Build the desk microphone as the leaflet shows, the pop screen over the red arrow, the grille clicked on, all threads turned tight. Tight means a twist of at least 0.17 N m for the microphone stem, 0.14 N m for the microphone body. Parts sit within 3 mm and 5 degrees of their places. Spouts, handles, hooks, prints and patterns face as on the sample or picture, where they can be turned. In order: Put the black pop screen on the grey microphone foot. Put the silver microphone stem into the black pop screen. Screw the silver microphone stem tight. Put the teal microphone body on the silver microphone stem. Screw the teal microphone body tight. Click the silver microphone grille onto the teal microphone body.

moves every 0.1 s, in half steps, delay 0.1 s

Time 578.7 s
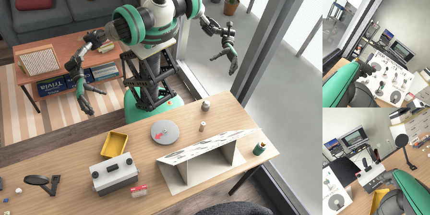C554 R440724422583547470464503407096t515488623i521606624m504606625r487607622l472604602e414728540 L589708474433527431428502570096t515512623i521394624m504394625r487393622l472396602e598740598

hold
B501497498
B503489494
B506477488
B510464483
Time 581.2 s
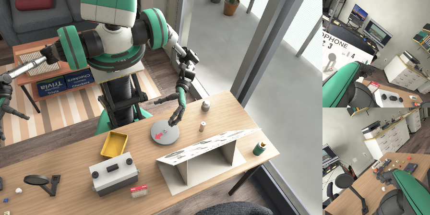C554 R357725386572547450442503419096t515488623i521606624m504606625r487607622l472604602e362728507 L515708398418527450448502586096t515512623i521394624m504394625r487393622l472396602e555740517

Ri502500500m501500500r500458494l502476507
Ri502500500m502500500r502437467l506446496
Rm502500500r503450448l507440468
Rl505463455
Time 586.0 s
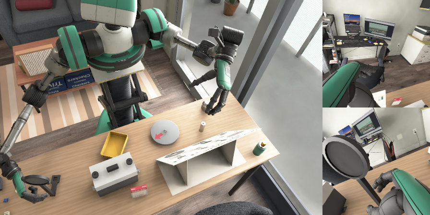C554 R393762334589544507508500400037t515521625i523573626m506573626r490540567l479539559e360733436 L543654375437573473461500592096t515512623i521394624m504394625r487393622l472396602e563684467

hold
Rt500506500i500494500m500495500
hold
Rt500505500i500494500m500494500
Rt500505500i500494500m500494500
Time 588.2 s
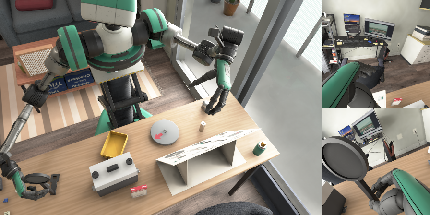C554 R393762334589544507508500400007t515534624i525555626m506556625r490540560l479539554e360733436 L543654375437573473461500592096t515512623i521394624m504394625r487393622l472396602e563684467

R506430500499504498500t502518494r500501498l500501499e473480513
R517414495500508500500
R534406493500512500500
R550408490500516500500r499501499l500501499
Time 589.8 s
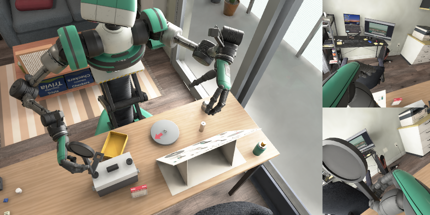C554 R445714342585544472468500405007t515534624i524555626m506556625r490543556l478542550e353724434 L543654375437573473461500592096t515512623i521394624m504394625r487393622l472396602e563684467

R591500565499518498500t503519493i497490496e576556475
R588508568500518500500e582552478
R585512571500518500500e588550484
R584518574500518500500e596548491
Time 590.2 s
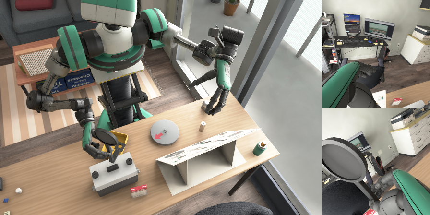C554 R464714355581544460456500410007t515534624i524555626m506556625r490543556l478542550e369736429 L543654375437573473461500592096t515512623i521394624m504394625r487393622l472396602e563684467

R581522577500518500500e595544500
R577528579500518500500e595540507
R575534578500518500500e592534514
R573540578500518500500e589530522
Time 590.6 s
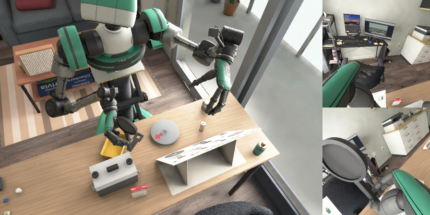C554 R480718371575543450444500417007t515534624i524555626m506556625r490543556l478542550e389745429 L543654375437573473461500592096t515512623i521394624m504394625r487393622l472396602e563684467

R569542580500516500500e585524528 L500498500
R566548579501516502500e579522535
R561554577501518502500e574518539
R559560575500518500500e567514544
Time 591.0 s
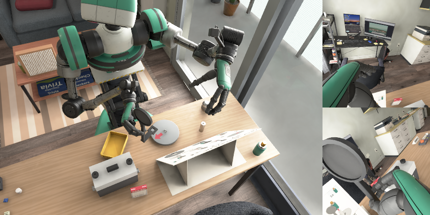C554 R494727387568544441434500425007t515534624i524555626m506556625r490543556l478542550e406751435 L543654375437573473461500592096t515512623i521394624m504394625r487393622l472396602e563684467

R553566571502516499500e555512545
R543572563502516499500e546510544
R530570546500512500500t504518494e528508536
R517560526500506500500e510506524
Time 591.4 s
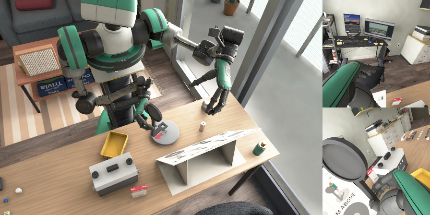C554 R504740401560544433425500434007t515534624i524555626m506556625r490543556l478542550e417754444 L543654375437573473461500592096t515512623i521394624m504394625r487393622l472396602e563684467

R506540510
R502520504
hold
hold
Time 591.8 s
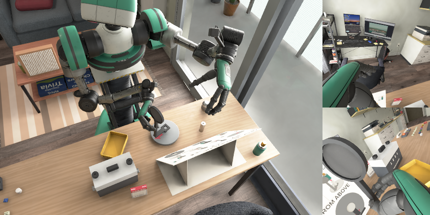C554 R506749405558543431423500436007t516534624i524555626m506556625r490543556l478542550e418755447 L543654375437573473461500592096t515512623i521394624m504394625r487393622l472396602e563684467

hold
R497508499500506500500
R496518500500512500500e509504522
R496524502e506506530
R499524503e498506527
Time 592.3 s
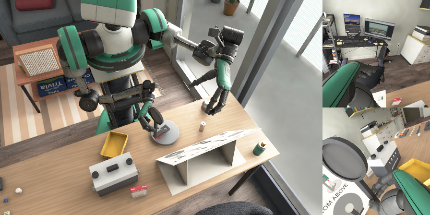C554 R506751405555544429421500439007t516534624i524555626m506556625r490543556l478542550e419755449 L543654375437573473461500592096t515512623i521394624m504394625r487393622l472396602e563684467

R498516501
hold
hold
hold
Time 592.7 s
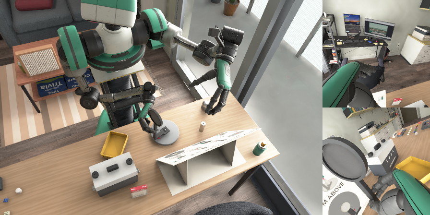C554 R506754405554544428420500440007t516534624i524555626m506556625r490543556l478542550e419756452 L543654375437573473461500592096t515512623i521394624m504394625r487393622l472396602e563684467

R500500500
R500502500
R500504500
R500506500
R500510500
